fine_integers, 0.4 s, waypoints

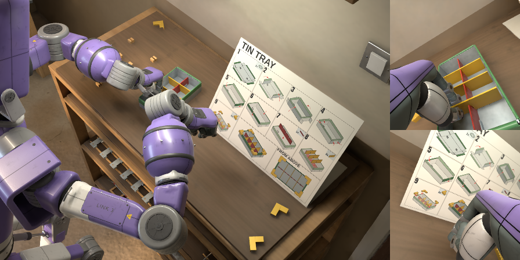R 497 -287 149, 0 0 -100, 95 -31 0, 0, tips 21 44 80, 17 48 124, 6 44 74, -10 40 66. L 550 -21 54, 7 0 -100, -97 -25 -7, 0, tips 15 -38 124, 24 -49 125, 6 -52 125, -10 -43 56. Base. Camera -17 -835 1184, 40 44 -80, 73 -68 -1
49671,-28696,14859,-25375,-18448,1,0,2110,4416,8016,1733,4785,12421,592,4356,7424,-1022,4003,6593,55025,-2129,5356,-24546,18944,-862,0,1468,-3803,12401,2355,-4898,12518,616,-5195,12511,-1022,-4297,5593,0,0,0

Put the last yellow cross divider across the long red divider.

49672,-28693,14856,-25375,-18448,2,0,2186,4402,8065,1691,4721,12442,569,4305,7420,-1023,4003,6586,54995,-2156,4206,-24512,18955,-882,44,1744,-5097,11912,2298,-4700,12417,571,-4725,12250,-1020,-4287,5595,-23,-11,0
